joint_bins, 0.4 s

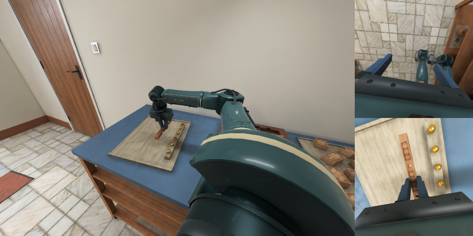R joints 89 76 -89 90 -104 89 90, 453 -521 84, 6 -24 -97, -97 -25 0, 17. L joints 85 77 -69 137 101 -102 61, 300 280 148, 1 1 -100, 0 -100 -1, 110. Torso joints 296. Base. Head -57 30. Camera 78 -76 469, 47 -73 -50, -84 -54 0

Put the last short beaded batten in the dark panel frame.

122 194 133 168 129 122 105 21 129 128 129 128 129 127 128 255 127 128 128 128 128 128
